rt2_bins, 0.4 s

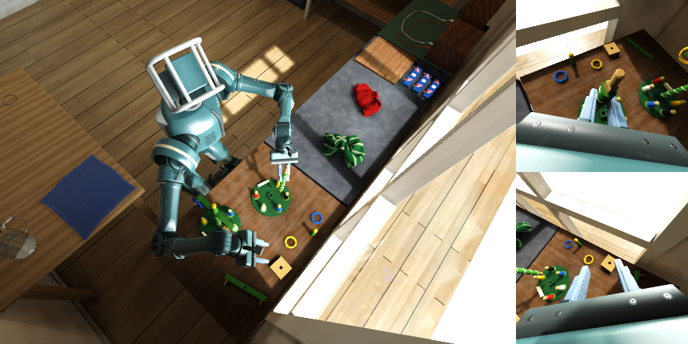R 493 -441 327, 63 21 -75, 31 -95 0, 46. L 476 -104 234, 29 -64 -71, -91 -40 -1, 19. Base. Camera 487 -621 1322, -10 42 -90, 95 32 4

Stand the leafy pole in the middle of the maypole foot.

0 128 128 128 128 128 128 149 104 119 102 128 128 106 254 128 128 128
